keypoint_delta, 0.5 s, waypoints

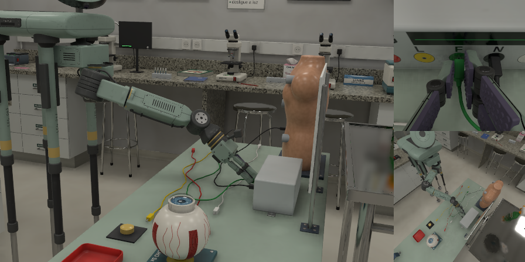R 192 481 1303, 73 64 -24, -31 0 -95, 12. Base. Camera 1294, 1 25 97, 100 -3 0

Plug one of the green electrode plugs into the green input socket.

R509502497498498488505498510 B500500500
